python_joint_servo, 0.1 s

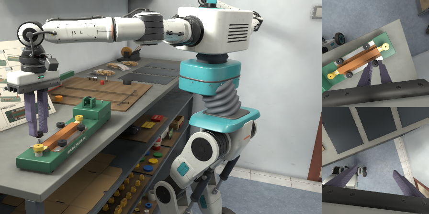R joints 106 80 -83 113 -78 110 -138, 360 -399 198, 0 0 -100, -13 -99 0, 128. L joints 76 114 -86 61 99 -86 134, 107 783 79, 0 0 -100, -13 99 0, 22. Torso joints 326. Base. Camera -666 1231 428, 59 -75 -30, -77 -63 5
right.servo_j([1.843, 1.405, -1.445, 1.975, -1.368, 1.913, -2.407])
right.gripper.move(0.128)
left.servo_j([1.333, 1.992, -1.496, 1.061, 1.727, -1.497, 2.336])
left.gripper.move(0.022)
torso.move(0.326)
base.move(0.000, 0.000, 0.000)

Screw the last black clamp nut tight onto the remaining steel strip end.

left.servo_j([1.338, 1.991, -1.515, 1.062, 1.733, -1.483, 2.335])
left.gripper.move(0.000)
